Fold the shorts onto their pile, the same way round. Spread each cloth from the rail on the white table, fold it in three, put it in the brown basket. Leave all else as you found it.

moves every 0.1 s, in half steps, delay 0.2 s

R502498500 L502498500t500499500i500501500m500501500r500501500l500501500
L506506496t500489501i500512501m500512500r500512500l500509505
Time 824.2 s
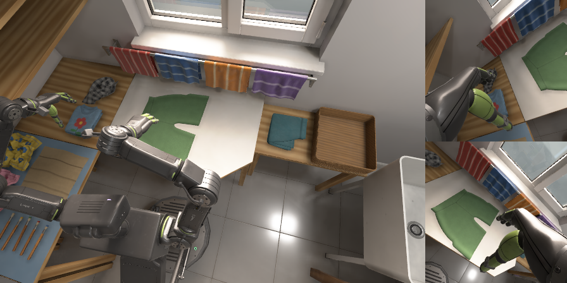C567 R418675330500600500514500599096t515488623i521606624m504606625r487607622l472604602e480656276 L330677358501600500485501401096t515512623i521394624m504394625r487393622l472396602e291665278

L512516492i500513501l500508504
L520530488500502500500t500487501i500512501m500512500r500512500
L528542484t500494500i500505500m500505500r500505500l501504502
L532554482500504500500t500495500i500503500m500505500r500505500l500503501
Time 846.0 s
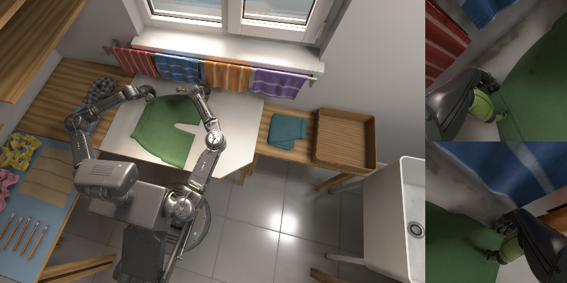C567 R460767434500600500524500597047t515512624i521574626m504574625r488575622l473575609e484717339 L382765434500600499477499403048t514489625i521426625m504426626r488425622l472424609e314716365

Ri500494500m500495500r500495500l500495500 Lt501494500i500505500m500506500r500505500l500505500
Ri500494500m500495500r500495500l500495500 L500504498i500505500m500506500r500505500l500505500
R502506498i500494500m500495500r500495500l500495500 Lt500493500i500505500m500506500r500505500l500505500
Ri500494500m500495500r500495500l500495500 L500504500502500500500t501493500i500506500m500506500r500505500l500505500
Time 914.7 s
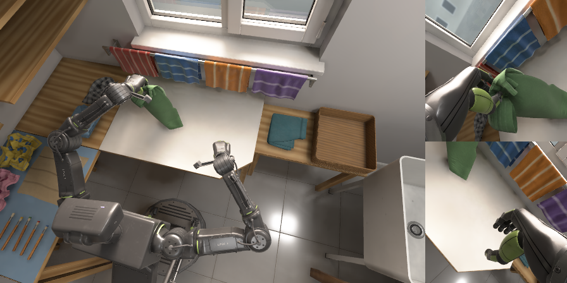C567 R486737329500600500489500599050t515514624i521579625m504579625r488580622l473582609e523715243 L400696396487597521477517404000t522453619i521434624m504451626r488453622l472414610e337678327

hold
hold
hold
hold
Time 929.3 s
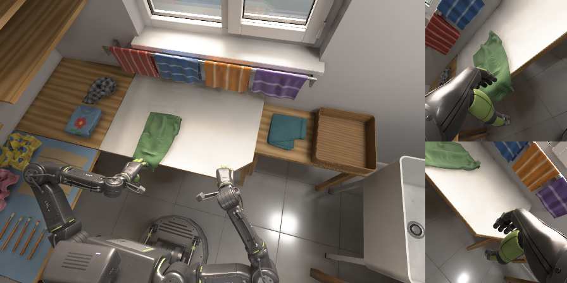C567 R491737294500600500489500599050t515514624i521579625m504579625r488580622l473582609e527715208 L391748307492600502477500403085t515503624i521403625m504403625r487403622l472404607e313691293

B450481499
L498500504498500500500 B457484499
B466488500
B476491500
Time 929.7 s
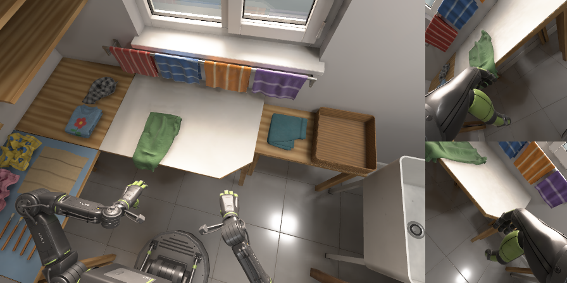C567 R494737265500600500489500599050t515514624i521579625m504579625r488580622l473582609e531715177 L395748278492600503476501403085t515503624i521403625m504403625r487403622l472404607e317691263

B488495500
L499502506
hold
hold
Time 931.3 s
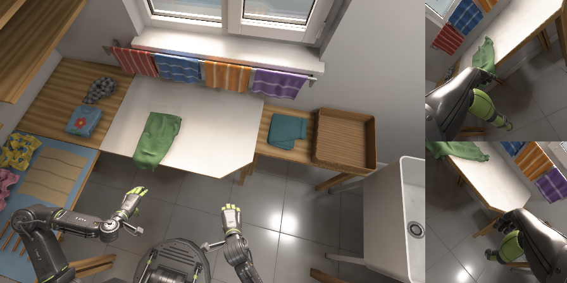C567 R495737256500600500489500599050t515514624i521579625m504579625r488580622l473582609e532715170 L394749279498598517476516404096t515512623i521397625m504394625r487393622l472397603e313695255

L486510546529502489500
L486510542527500489500e478526496
L488510539527502489500e480526496
L487510537529502489500
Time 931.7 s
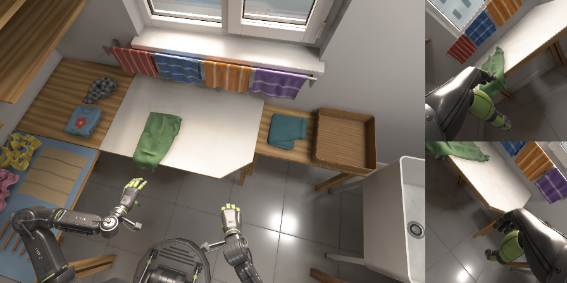C567 R495737256500600500489500599050t515514624i521579625m504579625r488580622l473582609e532715170 L391751291505593537478537410096t515512623i521398625m504393625r487393622l472395602e307701254

L487512535529502489500
L487514531527500489500
L489512527527500489500
L490512523527500489500
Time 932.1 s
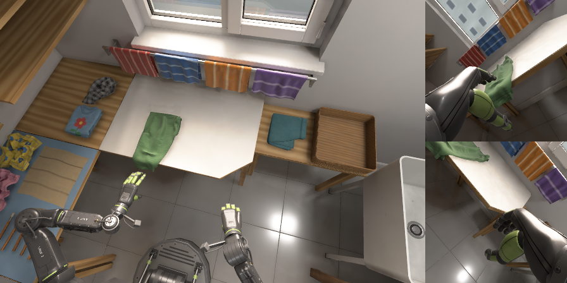C567 R495737256500600500489500599050t515514624i521579625m504579625r488580622l473582609e532715170 L389754299512582556480557420096t515512623i521398625m504393625r487393622l472395602e303709254

L490514521529500491500e494534503
L490516521529500493500e498530504
L492518521527502493500e502534504
L492520519527500491500e505538506
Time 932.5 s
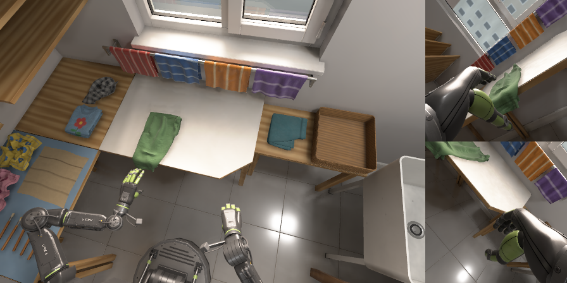C567 R495737256500600500489500599050t515514624i521579625m504579625r488580622l473582609e532715170 L387756305517567572484574435096t515512623i521398625m504393625r487393622l472395602e302717254

L490520519529500491500e509536507
L492522519529500493500
L494522517527500493500
L493522515527500493500
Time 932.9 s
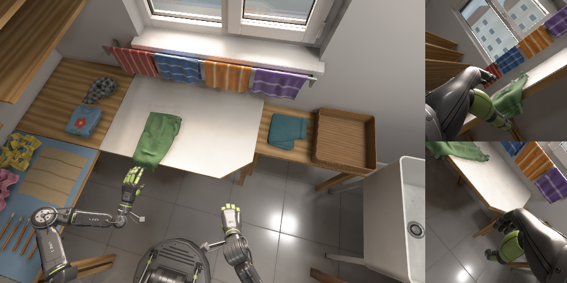C567 R495737256500600500489500599050t515514624i521579625m504579625r488580622l473582609e532716171 L385760310520552583488586450096t515512623i521398625m504393625r487393622l472395602e303723255

L493524513529500493500
L493526511529500491500e512556499
L493526511527500491500
L493524507526500494500e518548498
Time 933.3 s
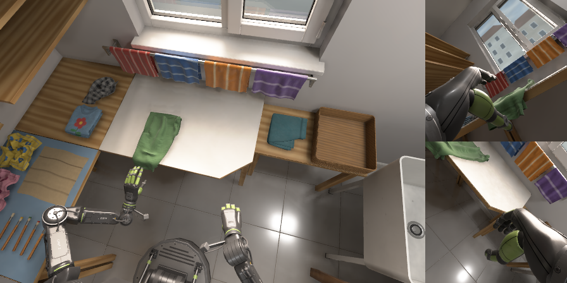C567 R495737256500600500489500599050t515514624i521579625m504579625r488580622l473582609e532716171 L384766314522529593493596472096t515512623i521398625m504393625r487393622l472395602e307735257

L494522505524500496500e514546495
L496518502518500496500e512538495
L496512500512500497500
L498504498506500497500
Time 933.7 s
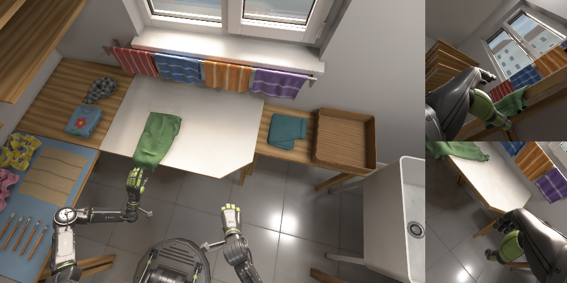C567 R495737256500600500489500599050t515514624i521579625m504579625r488580622l473582609e532715170 L383770316523512597497599489096t515512623i521398625m504393625r487393622l472395602e310745256

hold
hold
L500500504
L501502512
L504504518
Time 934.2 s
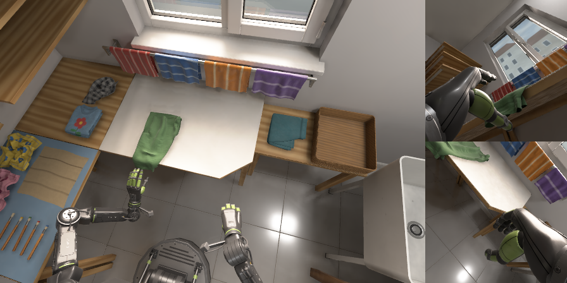C567 R495737256500600500489500599050t515514624i521579625m504579625r488580622l473582609e532715170 L383771316523509597498600491096t515512623i521398625m504393625r487393622l472395602e311747256

L506504522
L507502527
L507502531
L507500533
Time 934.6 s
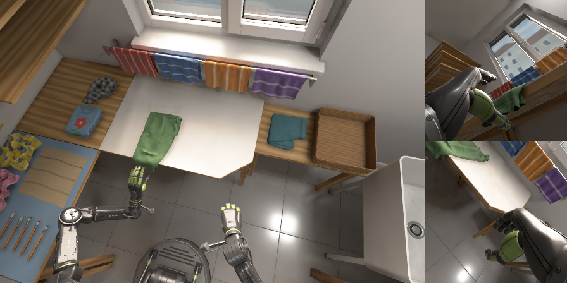C567 R495737256500600500489500599050t515514624i521579625m504579625r488580622l473582609e532715170 L384772320523509597498600491096t515512623i521398625m504393625r487393622l472395602e314747257

L509500535500502500500e523496512
L510498539
L510496541
L508496537
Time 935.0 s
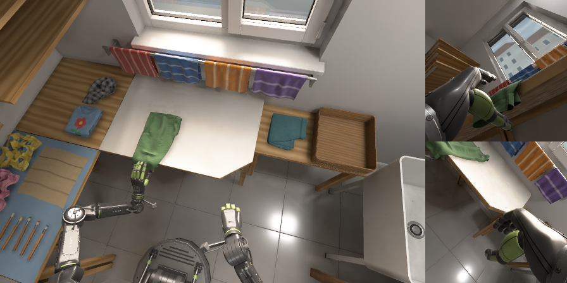C567 R495737256500600500489500599050t515514624i521579625m504579625r488580622l473582609e532715170 L386772328524509597498600492096t515512623i521398625m504393625r487393622l472395602e319747259

L505496532
L504496524
L501494514
L500482500
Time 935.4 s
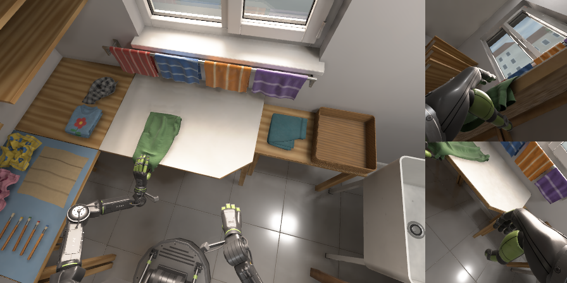C567 R495737256500600500489500599050t515514624i521579625m504579625r488580622l473582609e532715170 L388772336524509597498600491096t515512623i521398625m504393625r487393622l472395602e322748260

L497472488
L494472478
L492476475e480482498
L492478475e484482500
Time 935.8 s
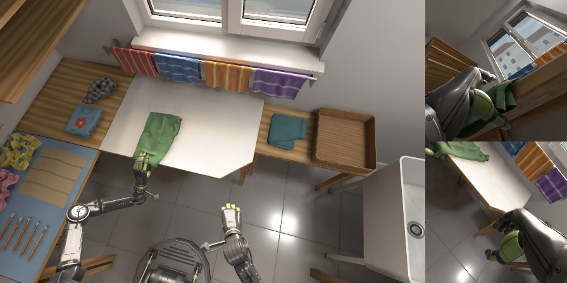C567 R495737256500600500489500599050t515514624i521579625m504579625r488580622l473582609e532715170 L389769336524509597498600491096t515512623i521398625m504393625r487393622l472395602e321746260

L492478477
L494474482
L495474486
L497478490
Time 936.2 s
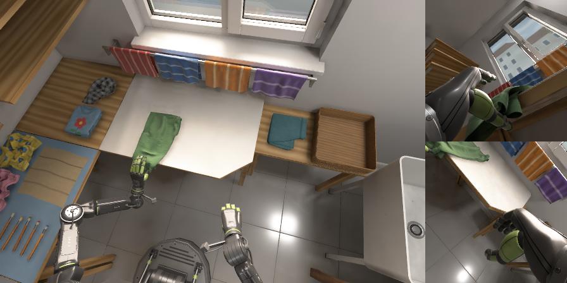C567 R495737256500600500489500599050t515514624i521579625m504579625r488580622l473582609e532715170 L387764331524509597498600491096t515512623i521398625m504393625r487393622l472395602e315742260

L497482494
L498488498
hold
hold
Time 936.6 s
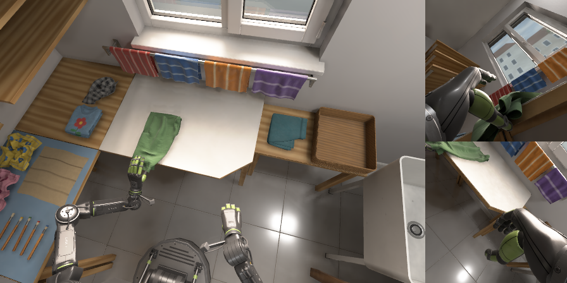C567 R495737256500600500489500599050t515514624i521579625m504579625r488580622l473582609e532715170 L387760329524509597498600491096t515512623i521398625m504393625r487393622l472395602e314740259

hold
L498500498t500496501i500503500m500505500r500505500l500503502
L498502498i500503500
L498502498t500492501i500501500m500505500r500504500l500503502
L498500498t500493501m500505500r500504500l500504502
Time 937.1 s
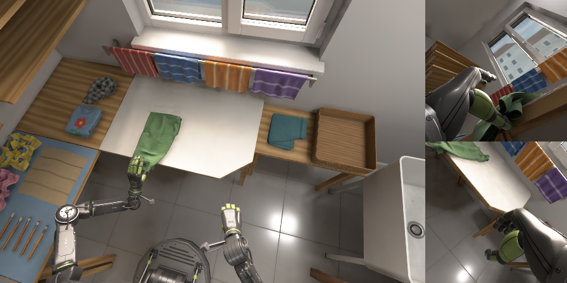C567 R495737256500600500489500599050t515514624i521579625m504579625r488580622l473582609e532715170 L386760329524509597498600491096t515510624i521402626m504396625r487396622l472397603e314740259

L498500498t500494500m500505500r500504500
L496502500t500495500i501493498m500505500r500504500l500503501
Lt500496500i501491498m500505500r500504500
L498500498t499495500m500505500r500504500l500499500
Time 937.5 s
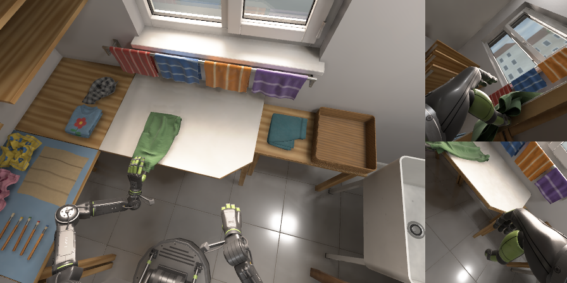C567 R495737256500600500489500599050t515514624i521579625m504579625r488580622l473582609e532715170 L386760329524509597498600491084t516502624i520405627m504402625r487401622l472402605e314741259

L498500498t499495500m500505500r500504500l501509504
L498502498t500495500m500505500r500504500l501515504
Lt500495500m500505500r500504500l500502501
L496500500t500495500m500505500r500505500l500504500
